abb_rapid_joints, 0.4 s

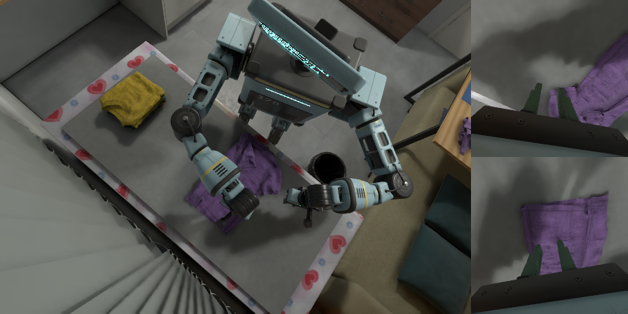R joints 106 11 -86 72 87 -97 74, 540 -42 117, -2 -6 -100, -23 -97 6, 30. L joints 100 44 -79 113 88 -92 71, 443 174 115, 2 -9 -100, 6 -99 9, 30. Torso joints 473. Base. Camera 676 -140 1086, -32 5 -95, -32 93 16
T_ROB_R: MoveAbsJ [106.2,10.7,-86.0,72.0,87.1,-96.6,74.5], vmax, fine, tool0;
T_ROB_R: g_MoveTo 30.2;
T_ROB_L: MoveAbsJ [99.7,44.2,-79.0,112.6,88.0,-92.1,70.9], vmax, fine, tool0;
T_ROB_L: g_MoveTo 30.4;
Set_torso [473.3];
Set_base [0.0,0.0,0.0];

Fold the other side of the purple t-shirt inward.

T_ROB_R: MoveAbsJ [103.4,-3.4,-86.9,42.5,83.6,-92.3,63.8], vmax, fine, tool0;
T_ROB_L: MoveAbsJ [96.0,42.4,-81.7,120.6,83.1,-90.8,77.7], vmax, fine, tool0;
Set_base [0.0,0.1,0.0];
